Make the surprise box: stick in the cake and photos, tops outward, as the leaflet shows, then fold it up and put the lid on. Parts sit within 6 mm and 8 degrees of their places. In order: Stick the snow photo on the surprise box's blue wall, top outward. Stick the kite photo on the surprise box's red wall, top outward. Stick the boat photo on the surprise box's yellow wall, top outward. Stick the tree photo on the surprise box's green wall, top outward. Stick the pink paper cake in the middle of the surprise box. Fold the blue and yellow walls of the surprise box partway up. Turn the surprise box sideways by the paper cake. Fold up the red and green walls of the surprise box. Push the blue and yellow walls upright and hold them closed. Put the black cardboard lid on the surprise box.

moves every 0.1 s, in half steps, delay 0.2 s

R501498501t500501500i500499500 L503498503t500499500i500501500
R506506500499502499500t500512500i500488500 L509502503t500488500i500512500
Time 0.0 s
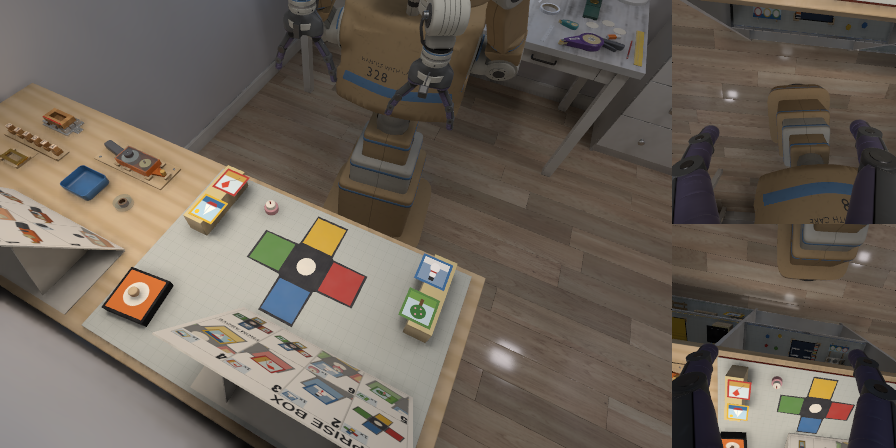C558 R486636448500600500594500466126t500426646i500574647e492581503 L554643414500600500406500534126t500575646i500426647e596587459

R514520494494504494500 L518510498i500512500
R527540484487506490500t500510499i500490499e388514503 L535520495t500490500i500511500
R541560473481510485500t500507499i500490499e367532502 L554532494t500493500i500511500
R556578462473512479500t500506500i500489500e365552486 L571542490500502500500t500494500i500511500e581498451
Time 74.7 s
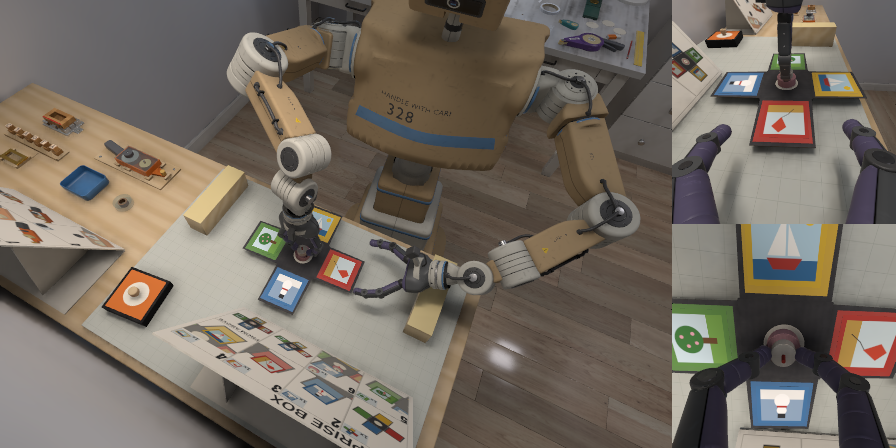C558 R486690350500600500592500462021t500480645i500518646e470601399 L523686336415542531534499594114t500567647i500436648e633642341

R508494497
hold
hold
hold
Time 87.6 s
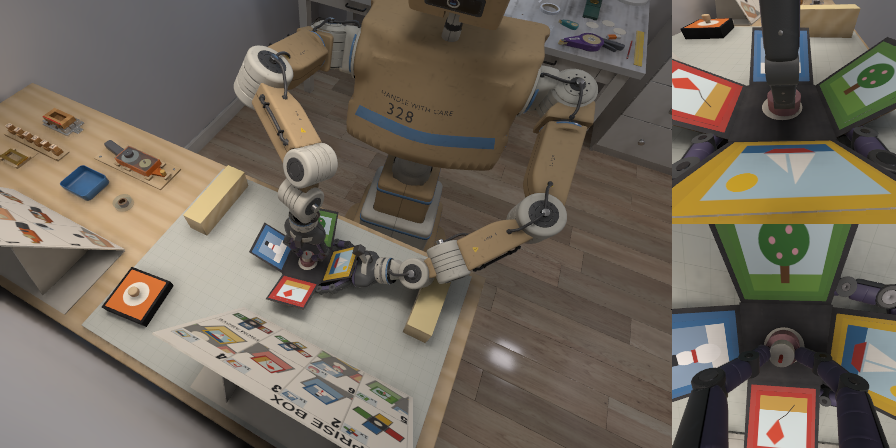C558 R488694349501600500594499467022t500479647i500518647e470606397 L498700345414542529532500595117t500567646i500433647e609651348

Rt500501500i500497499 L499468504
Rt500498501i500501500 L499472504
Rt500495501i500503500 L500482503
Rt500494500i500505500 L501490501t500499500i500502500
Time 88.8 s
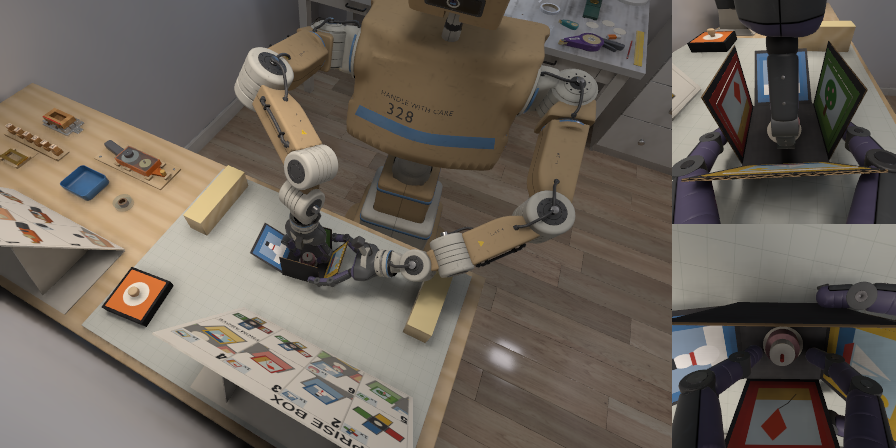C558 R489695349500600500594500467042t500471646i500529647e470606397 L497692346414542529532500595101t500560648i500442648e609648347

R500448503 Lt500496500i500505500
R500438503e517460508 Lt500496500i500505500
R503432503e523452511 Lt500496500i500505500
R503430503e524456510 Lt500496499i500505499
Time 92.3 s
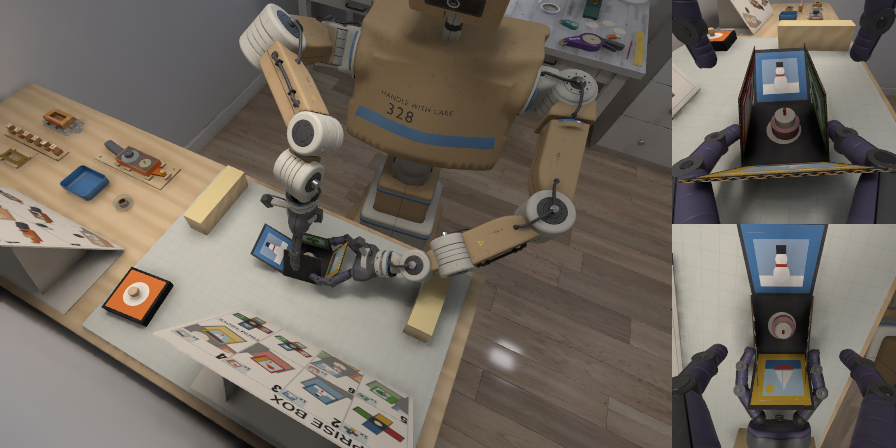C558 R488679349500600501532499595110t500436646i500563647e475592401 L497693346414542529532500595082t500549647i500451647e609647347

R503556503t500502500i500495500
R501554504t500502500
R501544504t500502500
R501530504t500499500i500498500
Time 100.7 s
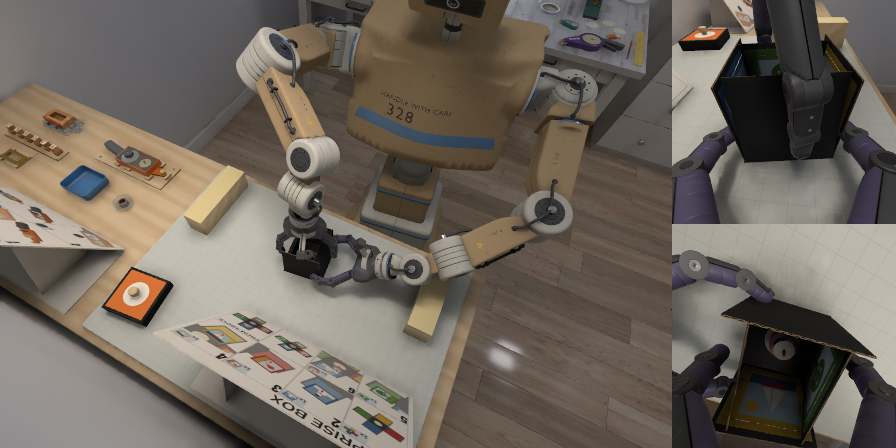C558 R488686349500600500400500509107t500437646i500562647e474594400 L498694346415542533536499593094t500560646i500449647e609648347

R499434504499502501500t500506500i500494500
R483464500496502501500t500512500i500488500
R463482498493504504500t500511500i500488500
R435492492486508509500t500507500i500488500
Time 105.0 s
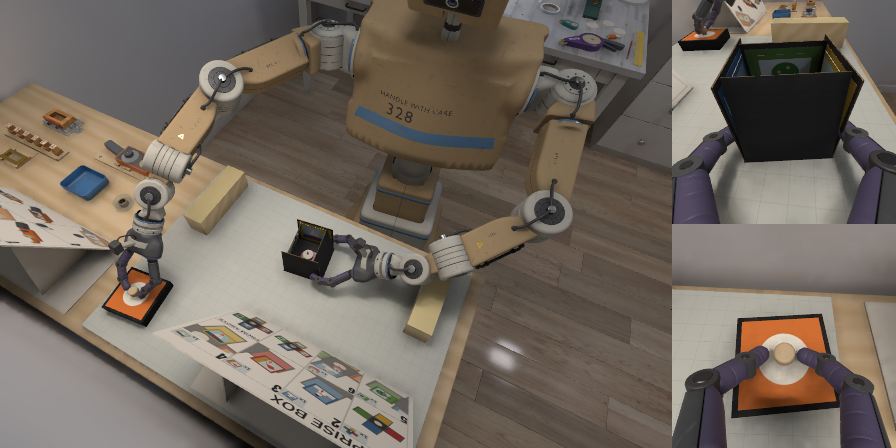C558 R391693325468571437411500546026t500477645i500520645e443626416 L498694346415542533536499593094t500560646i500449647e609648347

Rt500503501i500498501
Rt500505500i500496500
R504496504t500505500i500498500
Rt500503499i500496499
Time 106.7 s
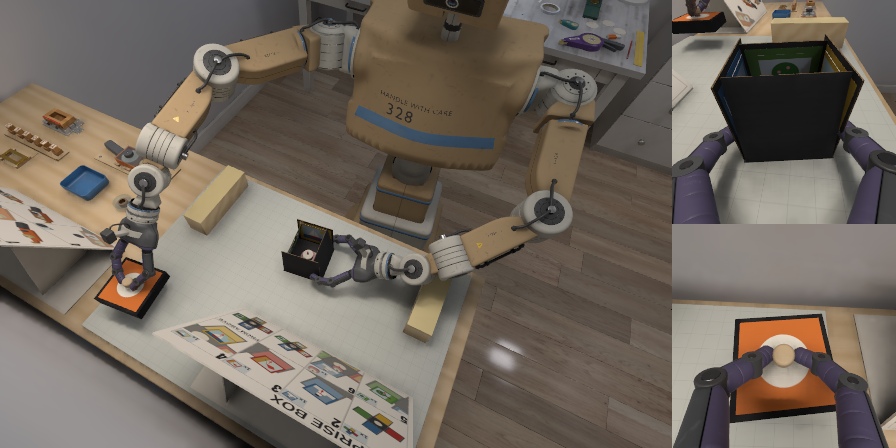C558 R395679327468571437411500546016t500483646i500516646e440614423 L498694346415542533536499593094t500560646i500449647e609648347

R601456537
R612458539
R617462541
R624466542
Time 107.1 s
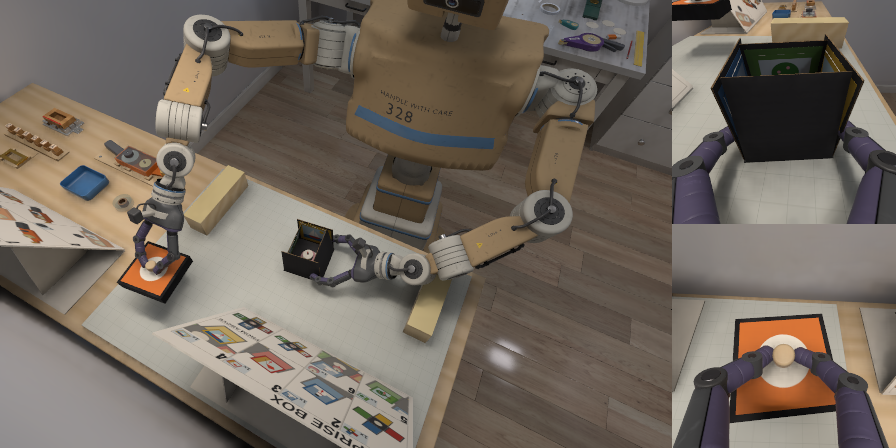C558 R413670333467570437411500546016t500483646i500516646e436606432 L498694346415542533536499593094t500560646i500449647e609648347

R624472539e520460491
R618480536501498499500
R615486534
R612494531
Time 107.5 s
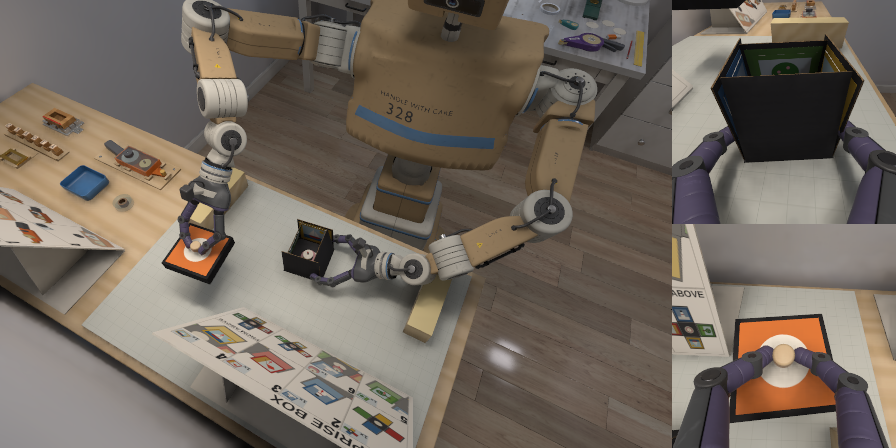C558 R438664341468570436411500545016t500483646i500516646e439599433 L498694346415542533536499593094t500560646i500449647e609648347

R615500528
R623506528e574460430
R629506525e601444428
R622508524e616440437
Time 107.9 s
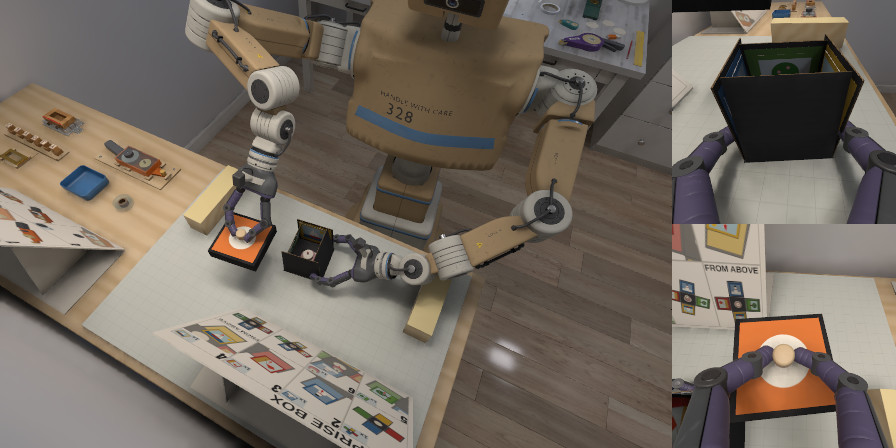C558 R461664347468570436410500545016t500483646i500516646e450591422 L498694346416542533536499593094t500560646i500449647e608648347

R606508522e614452452
R579506519e586474466
R554502513501498499500e553490477 Le496492499
R527502507
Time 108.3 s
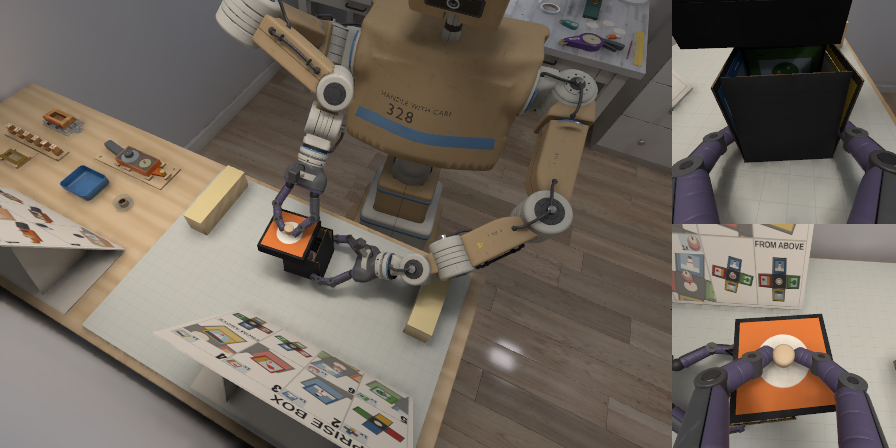C558 R485666351468570436410500545016t500483646i500516646e473581411 L498694346415542533536499593094t500560646i500449647e608648347

hold
R503498503
hold
hold
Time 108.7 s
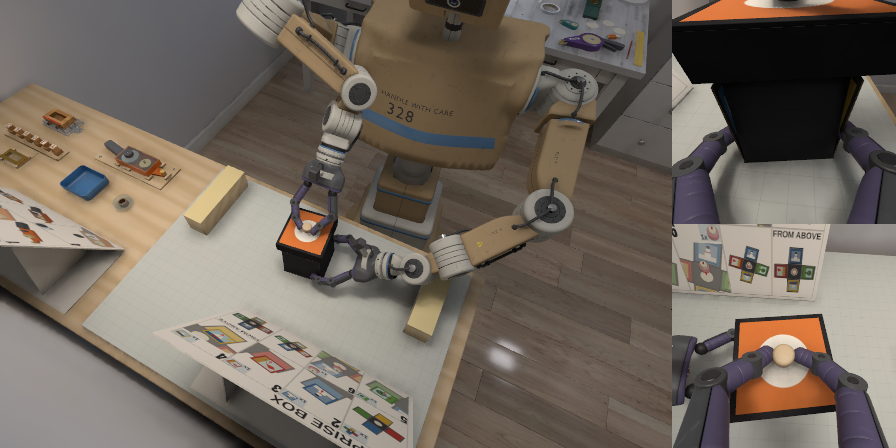C558 R489666352469571437410500544016t500483646i500516646e476580410 L498694346415542533536499593094t500560646i500449647e608647347

R500498500
R500498497
R500500497500502500500
R501500499
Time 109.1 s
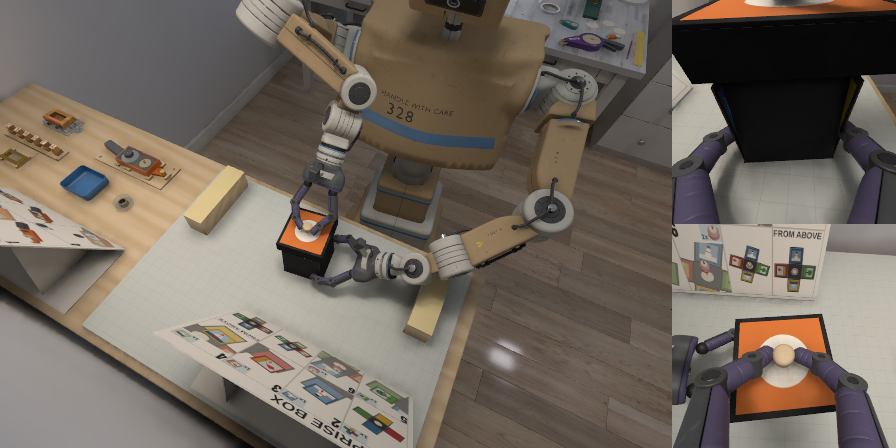C558 R489666352469571437410500544016t500483646i500516646e476580410 L498694346415542533536499593094t500560646i500449647e608647347

R503504500
R503508500
R501512501
R503512503
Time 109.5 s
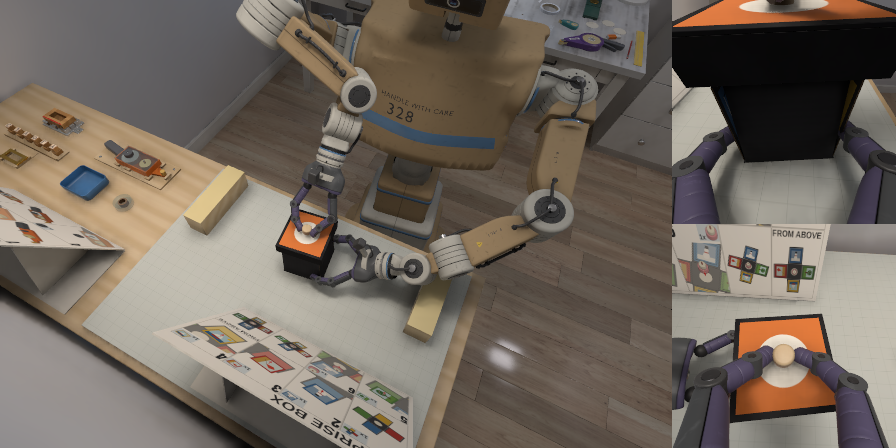C558 R489667351469571437410500545016t500483646i500516646e476581409 L498694346415542533536499593094t500560646i500449647e608647347

R501514504
R501516504
R501516501
R501516501
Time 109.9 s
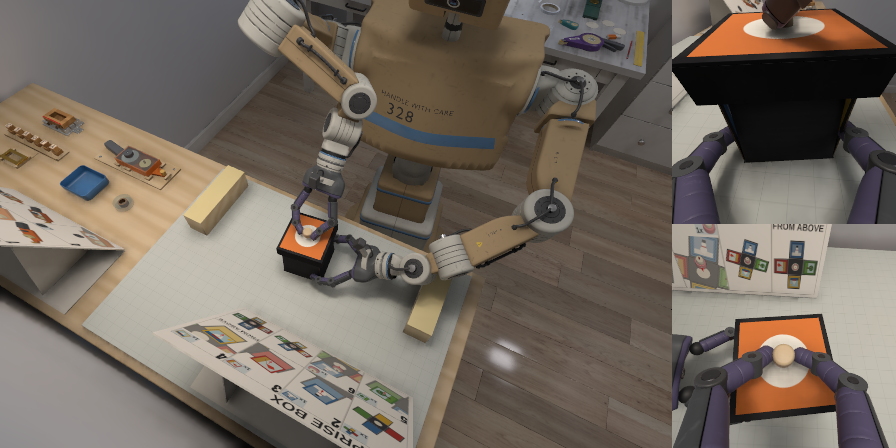C558 R489670351469571437410500545016t500483646i500516646e476583407 L498694346415542533536499593094t500560646i500449647e608647347

R503512503
R501508504
hold
hold
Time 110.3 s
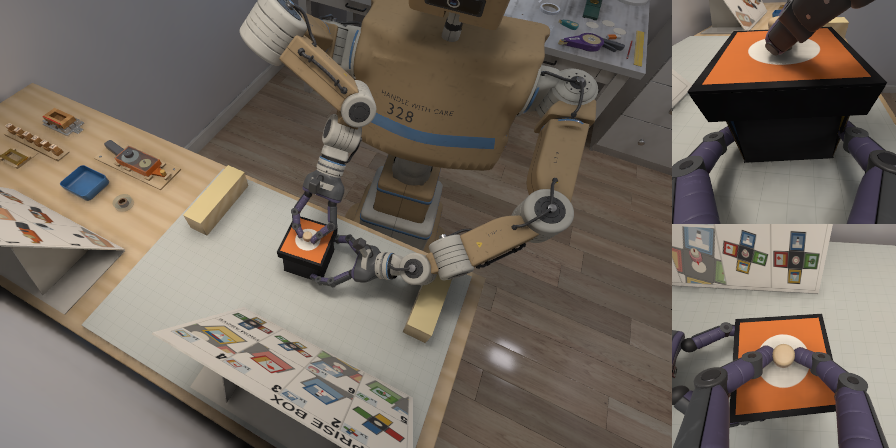C558 R489674351469571437410500545016t500483646i500516646e477586404 L498694346415542533536499593094t500560646i500449647e608647347

hold
Rt500504498i500494498 Lt500496501i500505500
Rt500501500i500499500 Lt500499500i500500501
Rt500498500i500502500 Lt500502500i500498500
Rt500496500i500504500 Lt500504500i500496500
Rt500489500i500511500 Lt500510500i500488500
Rt500488500i500513500 Lt500512499i500483499
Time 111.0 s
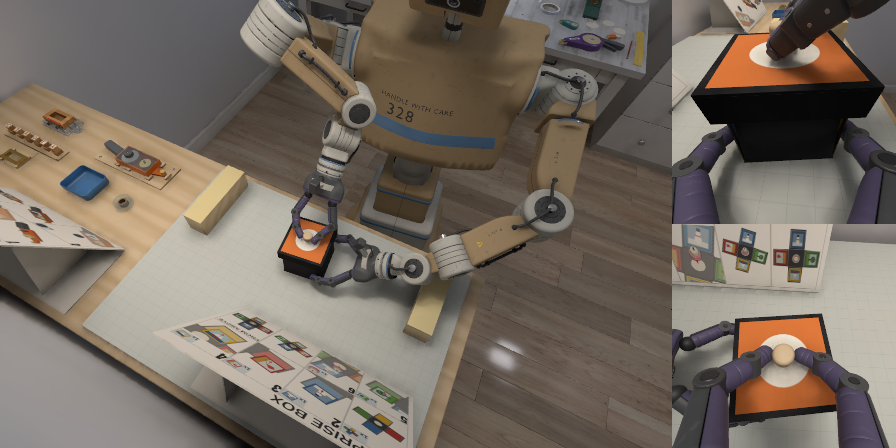C558 R489675351469571437410500545021t500480646i500518646e477586404 L498694346415542533536499593099t500562646i500446647e608647347

Rt500492500i500510500 Lt500507499i500487499
Lt500502500
Lt500499500
hold
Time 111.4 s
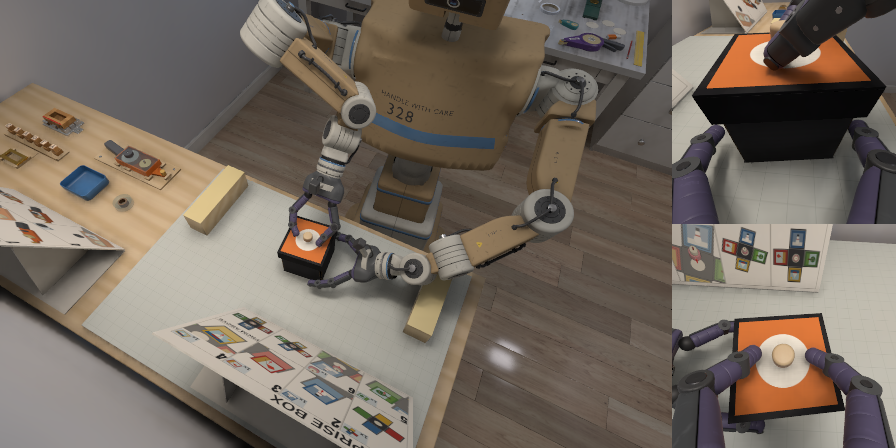C558 R489675351469571437410500545044t500469646i500530646e477586404 L498694346415542533536499593126t500573646i500430647e608647347

Lt500499500
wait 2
L501496501
R501496501
L501494501
R504492504 L507494501
R506486508 L518492498
R506480511 L532490492
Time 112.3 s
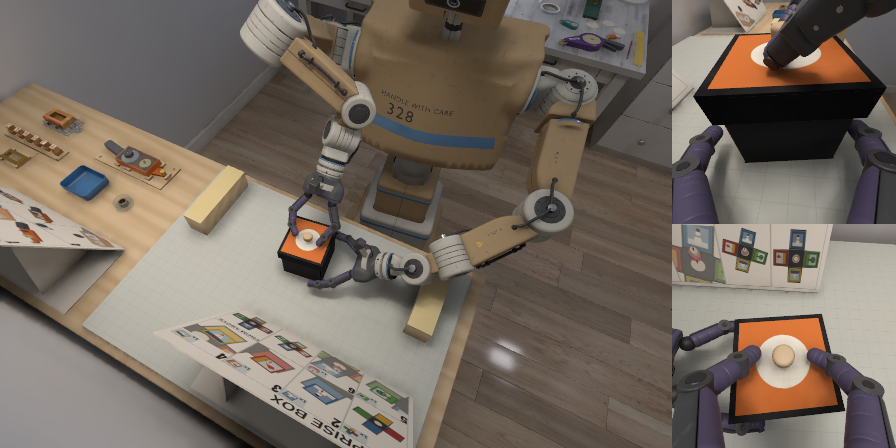C558 R489675351469571437410500545045t500469646i500531646e477586404 L498693346415542533536499593125t500571646i500430647e608647347

R506474511e509476517 L544488487
R494470509e499474524 L551482485
R476466505 L558476484
R446462501 L563468481
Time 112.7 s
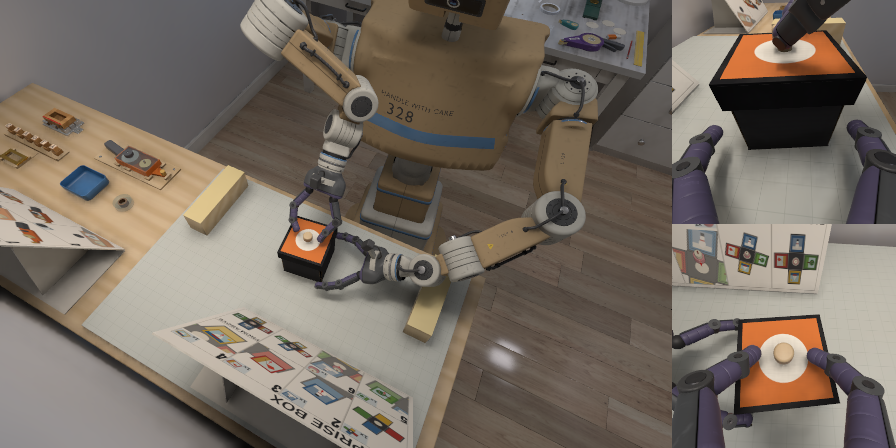C558 R490671352469571437410500544045t500469646i500531646e478581408 L505692344415542532535499594125t500571646i500430646e617646344

R419460500 L568460476
R402460500 L570454476
R400462500 L566454478e555468492
R412470501 L555462484500502500500
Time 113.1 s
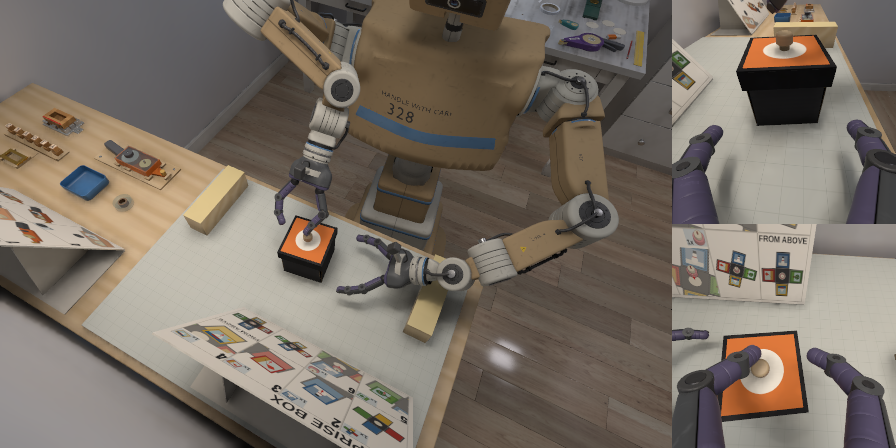C558 R477663352469571437410500544045t500469646i500531646e461580420 L519685338415542532535500594125t500571646i500430646e631642341

R432476501499500501500 L542470488
R459484502 L525480494
R484492502 L511490497
R499496501
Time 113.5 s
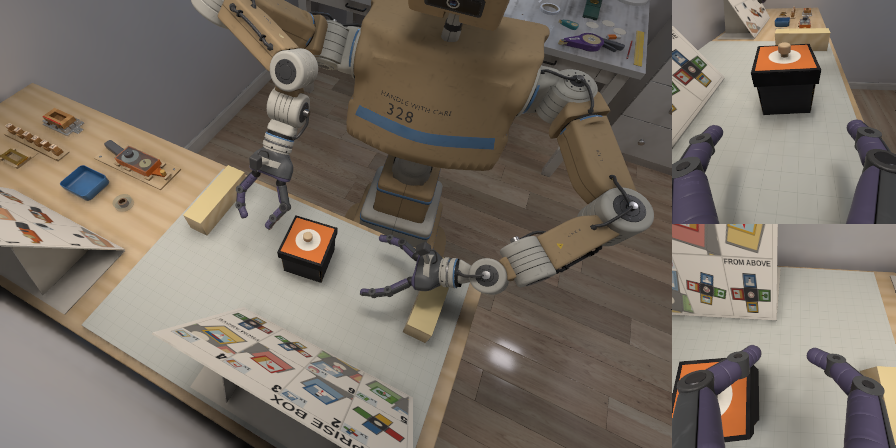C558 R461658352469571437410500544045t500469646i500531646e450583430 L528679335415543532536500593125t500571646i500430646e638638341

hold
hold
hold
hold
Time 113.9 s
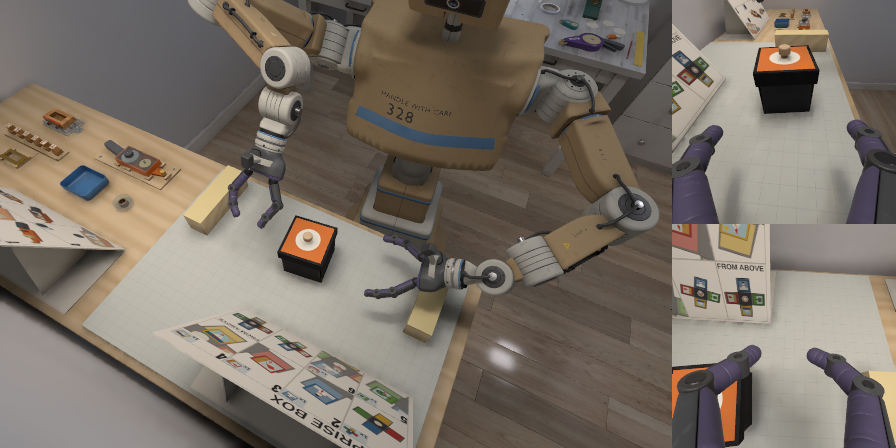C558 R459657352469571437410500544045t500469646i500531646e449584432 L529678334416542533536499593125t500571646i500430646e639637341

R500498503
hold
hold
hold
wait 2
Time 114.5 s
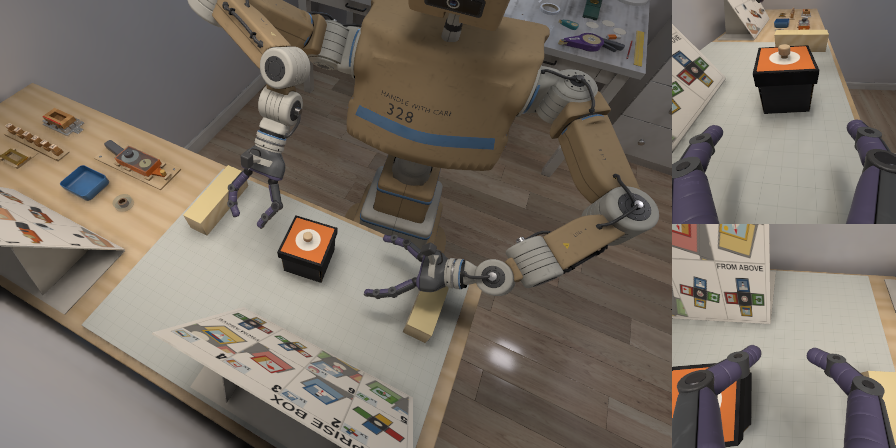C558 R459657352469571437410500544045t500469646i500531646e448584432 L529678334416542533536499593125t500571646i500430646e639637341

hold
hold
hold
hold
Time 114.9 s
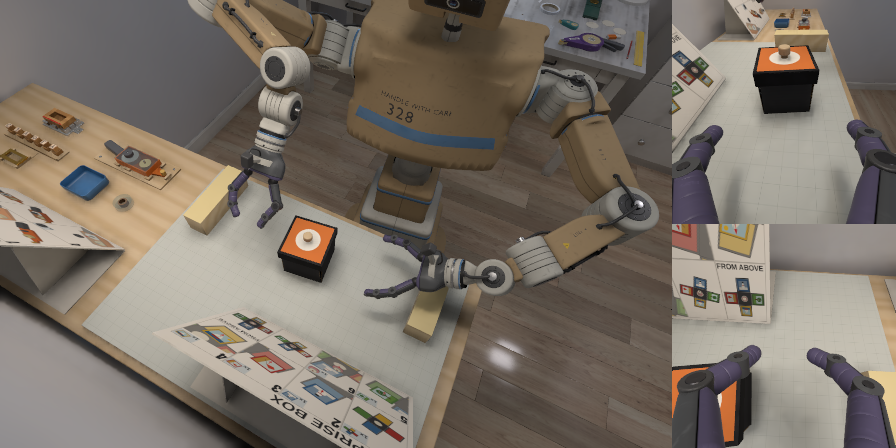C558 R459657352469571437410500544045t500469646i500531646e448584432 L529678334416542533536499593125t500571646i500430646e639637341

hold
hold
hold
hold
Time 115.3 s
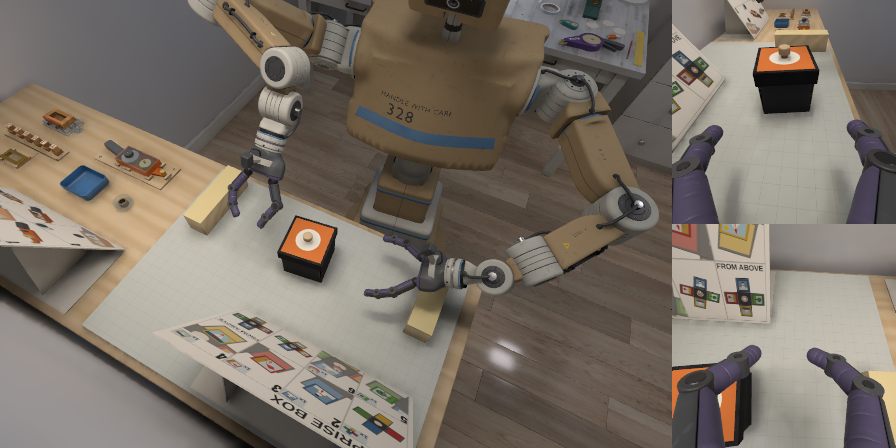C558 R459657352469571437410500544045t500469646i500531646e448584432 L529678334416542533536499593125t500571646i500430646e639637341

done
